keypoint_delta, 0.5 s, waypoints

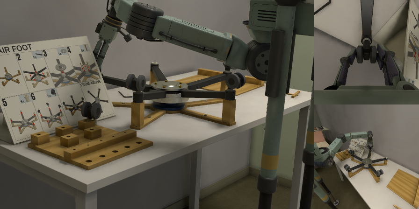R -210 348 1854, -37 93 4, -9 0 -100, 55. Base. Camera 513, 1 26 96, 100 -3 0

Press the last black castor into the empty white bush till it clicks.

R528479496501500499502500499 B500500500
